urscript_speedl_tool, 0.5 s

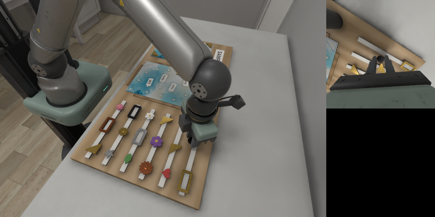R 90 445 246, 0 100 0, 28 0 -96, 23. Camera 503, 1 78 63, 100 -1 0

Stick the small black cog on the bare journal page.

speedl(in_tool([0.026, -0.215, -0.003, 0.00, 0.01, -0.13]), a=5)
rq_move(216)
